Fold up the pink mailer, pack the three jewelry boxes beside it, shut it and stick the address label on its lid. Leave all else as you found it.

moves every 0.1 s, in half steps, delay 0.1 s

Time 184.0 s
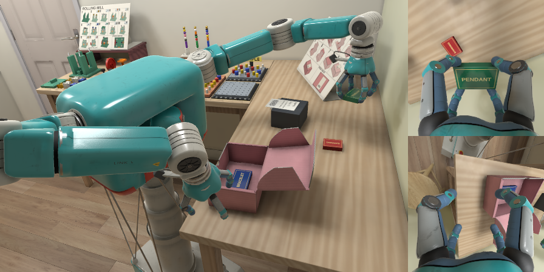C532 R490625371511591539585471543089t500448623i551500623m500551623r449500623e417555331 L610614467502600498507501600072t500544623i542500623m500458623r459500623e563575522

L396458449502530501500m499509499r508499499
L394466449499530502500m499509499r508499499
L392474448499530502500i492499500m499509499r508499499
L393480446500528500500i492499500m499509499r508499499
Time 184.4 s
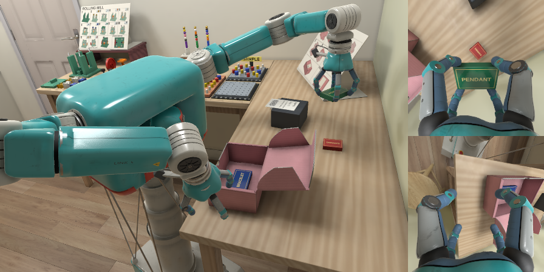C532 R490625371511591539585471543089t500448623i551500623m500551623r449500623e417555331 L588606456501600499530501596072t500544623i542500623m500458623r459500623e562570523

L391486446502528501500i492499499m499509498r508499498e503488470
L391490448501530502500i492499499m499509499r508499499e503486461
L391496448499530502500i492499499m499509499r508499499e504490453
L392500448499530502500i492499499m499509499r508499499e504494445
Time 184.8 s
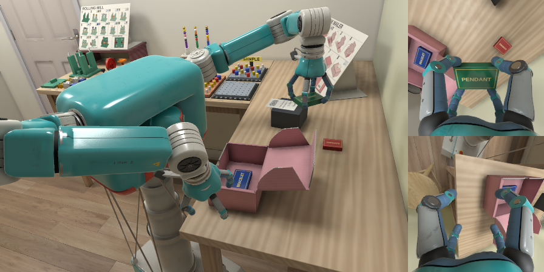C532 R490625371511591539585471543089t500448623i551500623m500551623r449500623e417555331 L561604443501600499552500585072t500544623i542500623m500458623r459500623e562567513

L393506446499530502500i492499499m499509499r508499499e503496436
L393512446499530502500i492499499m498509499r508499499
L392518448502530501500i492499499m498509499r508499499
L394524449500530500500i492499499m498509499r508499499
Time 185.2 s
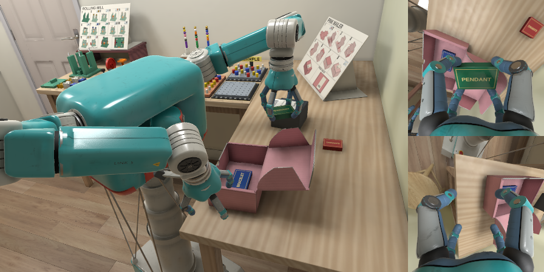C532 R490625371511591539585471543089t500448623i551500623m500551623r449500623e417555331 L541606432500600500568500573072t500544623i542500623m500458623r459500623e563567503

L396534449499530502500i493499499m498509499r508499499
L401544453499528502500i493499499m498509499r508499499
L410558458500528500500i493499499m498509499r508499499e482522417
L423570464500528500500i492499499m498509499r508499499e482530428
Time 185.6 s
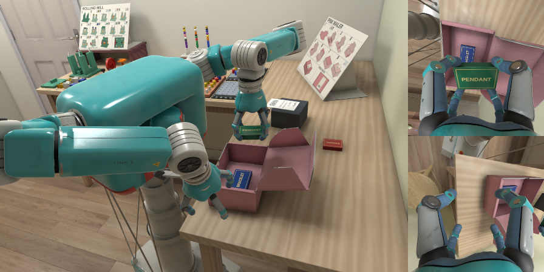C532 R490625371511591539585471543089t500448623i551500623m500551623r449500623e417555331 L517617420500600500584500555072t500544623i542500623m500458623r459500623e559570479

L449568476499520502500i492499499m498509499r508499499e488534450
L476562490499510502500i492499499m498509499r508499499
L492564498i493499499m498509499r508499499
L498568501i493499499m498509499r508499499
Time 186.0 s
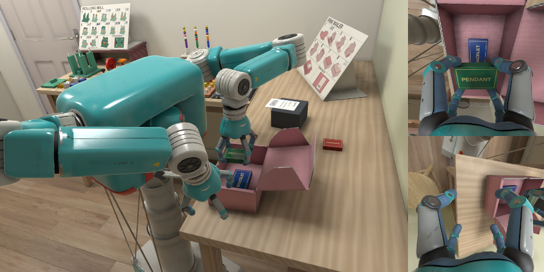C532 R490625371511591539585471543089t500448623i551500623m500551623r449500623e417555331 L510630417500600500589500546072t500544623i542500623m500458623r459500623e558576472

L498572501i493499499m498509499r508499499
L499568502i493499499m498509499r508499499
L499550502i493499499m498509499r508499499
L499528502i493499499m498509499r508499499
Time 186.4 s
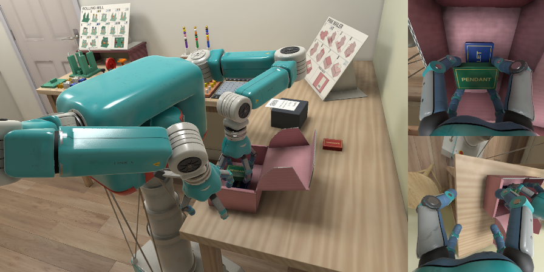C532 R490625371511591539585471543089t500448623i551500623m500551623r449500623e417555331 L510646417500600500589500546072t500544623i542500623m500458623r459500623e558585471

L498512499i493499499m498509499r508499499
L498506499i493499499m498509499r508498499
L499504502i493499499m498509499r508498499
Li493499499m498509499r508498499
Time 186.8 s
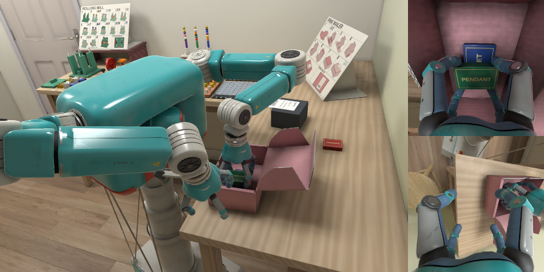C532 R490625371511591539585471543089t500448623i551500623m500551623r449500623e417555331 L510649417500600500589500546072t500544623i542500623m500458623r459500623e558588470

L499498502i493499499m498509499r508498499
Li493499499m498509499r508498499
Li493499499m498509499r508498499
Lt500496500i493499499m498509499r508498499
Li493499499m498509499r508498499
L498498501i493499499m498509499r508498499
L498500501i493499499m498509499r508498499
Li493499499m498509499r508498499
Li493499499m498509499r508498499
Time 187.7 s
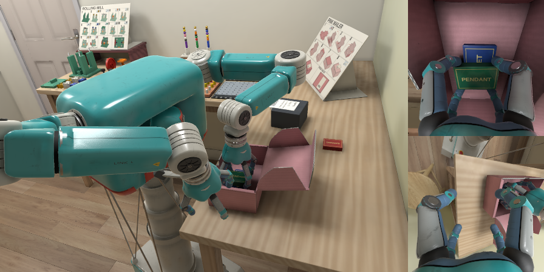C532 R490625371511591539585471543089t500448623i551500623m500551623r449500623e417555331 L510650417500600500589500546072t500544623i542500623m500458623r460500623e559589470

Li493499499m498509499r508498499
Li493499499m498509499r508498499
Lt500497499i495499499m498507499r506499499
Lt500499500i498500500m499502500r502500500
Lt500501500i501500500m500499500r499500500
Lt500502500i502500500m500498500r498500500
Lt500503500i503500500m500497500r497500500
Lt500504500i504500500m500496500r496500500
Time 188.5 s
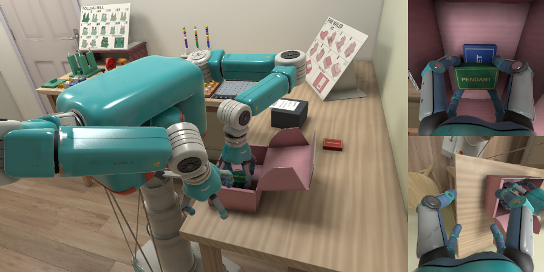C532 R490625371511591539585471543089t500448623i551500623m500551623r449500623e417555331 L510650417500600500589500546076t500546623i544500623m500457623r458500623e559589470

Lt500507500i508500500m500491500r490500500
Lt500504500i506500500m500493500r492500500
hold
Lm500499500r498500500
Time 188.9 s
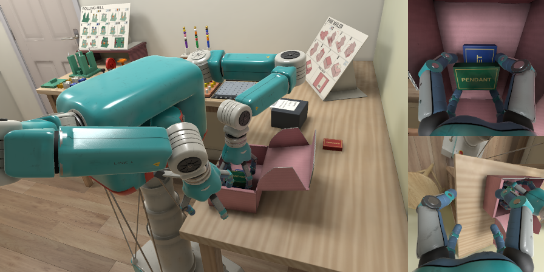C532 R490625371511591539585471543089t500448623i551500623m500551623r449500623e417555331 L510650417500600500589500546089t500551623i551500623m500449623r449500623e559589470

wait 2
L500496500
L500486500
L499470502
L498448501
L498428499
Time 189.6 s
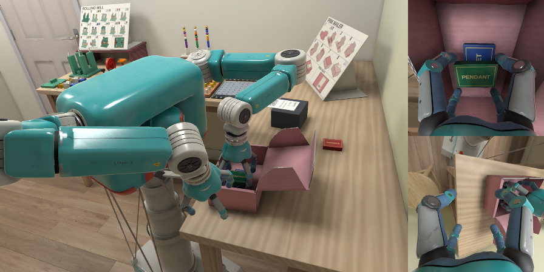C532 R490625371511591539585471543089t500448623i551500623m500551623r449500623e417555331 L510647417500600500589500546089t500551623i551500623m500449623r449500623e559587470

L500420500
L503418503
L523412513500492500500e502446528
L549408523500482500500
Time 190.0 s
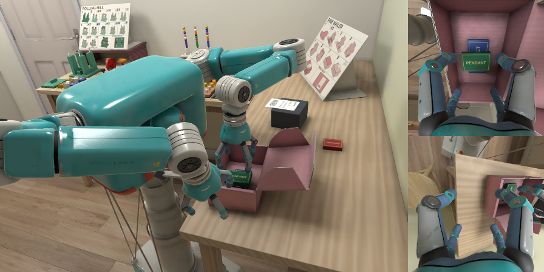C532 R490625371511591539585471543089t500448623i551500623m500551623r449500623e417555331 L511631417500600500589500546089t500551623i551500623m500449623r449500623e558578472

L575424535500476500500
L593444545500476500500
L602462550500476500500
L604476551501476498500
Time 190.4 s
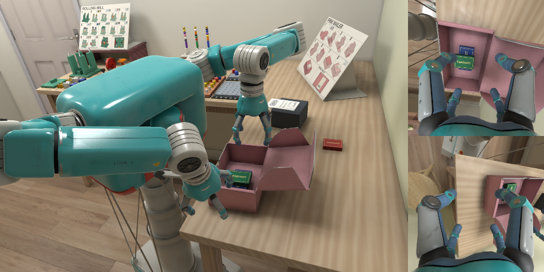C532 R490625371511591539585471543089t500448623i551500623m500551623r449500623e417555331 L526615424500600500581501559089t500551623i551500623m500449623r449500623e562570486

L606486549501476498500
L608492550500476500500e504502576
L609500552500476500500e501506571
L608508552501476498500e499510565
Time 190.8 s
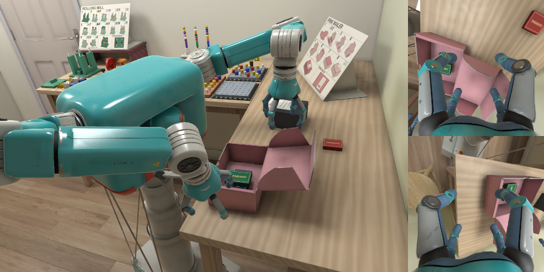C532 R490625371511591539585471543089t500448623i551500623m500551623r449500623e417555331 L549612435499600500568501573089t500551623i551500623m500449623r449500623e564571505

L606516551501476498500e498514554
L604524549500476500500e497512545
L602534548500476500500
L597546546501478498500
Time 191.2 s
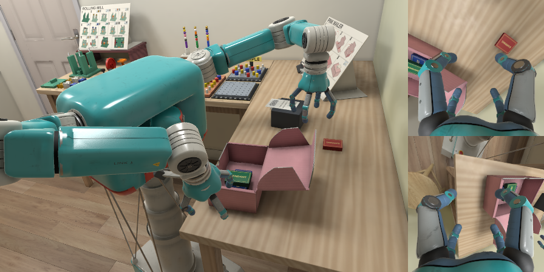C532 R490625371511591539585471543089t500448623i551500623m500551623r449500623e417555331 L573616446499600500554501584089t500551623i551500623m500449623r449500623e563573517

L586564541501476498500
L571578534501478498500
L544574522500484500500
L518558510500492500500
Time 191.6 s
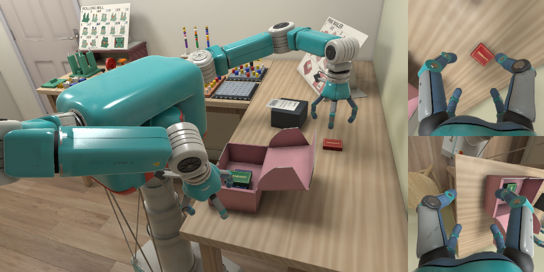C532 R490625371511591539585471543089t500448623i551500623m500551623r449500623e417555331 L591629455499600500539500592089t500551623i551500623m500449623r449500623e564579521

L503530503
L499508502
hold
hold
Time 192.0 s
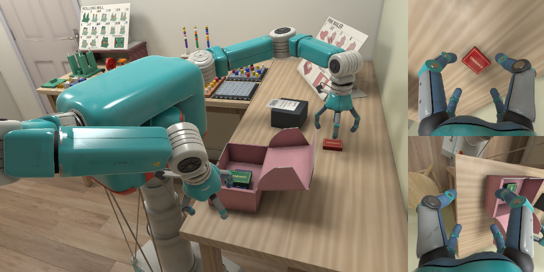C532 R490625371511591539585471543089t500448623i551500623m500551623r449500623e417555331 L594638456499600500536500593089t500551623i551500623m500449623r449500623e564583522

L499524502t500495500i496500500m500504500r504500500
L499550504i495500500m500505500r505500500
L499550504r505500500
L499536504t500497500i495500500m500505500r505500500
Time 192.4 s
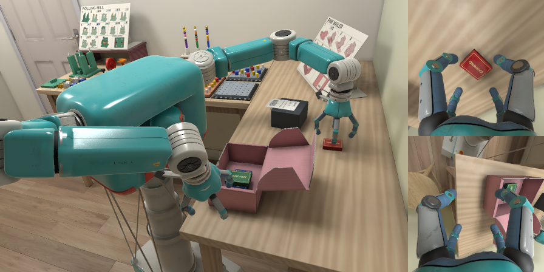C532 R490625371511591539585471543089t500448623i551500623m500551623r449500623e417555331 L594646457499600500536500593081t500547623i547500623m500453623r453500623e565586522

L498532501i496500500m500504500r504500500e502506501
L498532501t500497500
L500522500t500496500i494500500m500506500r506500500
L499514502t500498500i499500500m500501500r501500500
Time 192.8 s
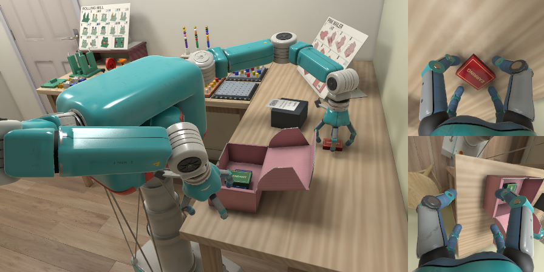C532 R490625371511591539585471543089t500448623i551500623m500551623r449500623e417555331 L594653457499600500536500593075t500544623i544500623m500456623r456500623e565587522

hold
hold
hold
Lt500496500i496500500m500504500r504500500
Lt500495500i495500500m500505500r505500500
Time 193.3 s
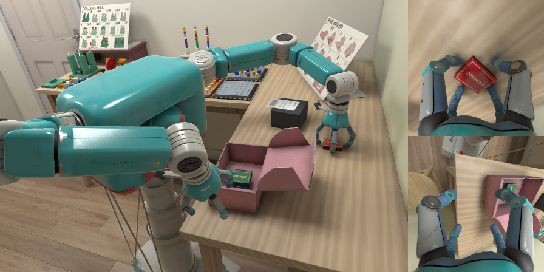C532 R490625371511591539585471543089t500448623i551500623m500551623r449500623e417555331 L594654457499600500536500593072t500543623i543500623m500457623r457500623e565588522

Lt500495500i495500500m500505500r505500500
Lt500495500i495500500m500505500r505500500
Lt500495500i495500500m500505500r505500500
Lt500495500i495500500m500505500r505500500
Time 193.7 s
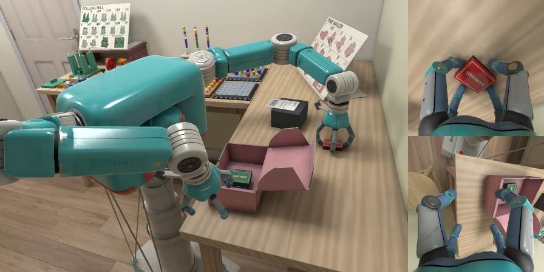C532 R490625371511591539585471543089t500448623i551500623m500551623r449500623e417555331 L594654457500600500536500593061t500537623i537500623m500463623r463500623e565588522

Lt500495500i495500500m500505500r505500500
Lt500495500i499500500m500505500r500500499
Lt500495500m500505500r500500499
Lt500495500m500505500
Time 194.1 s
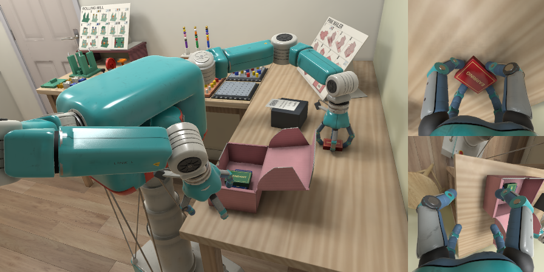C532 R490625371511591539585471543089t500448623i551500623m500551623r449500623e417555331 L594654457500600500536500593049t500531623i536500624m500468623r464500623e565588522

Lt500499499i498500499m500501499
Lt500496498i492500498m500506498r506500499
Lt500494498i489500497m500509497r510500498
Li490500498
hold
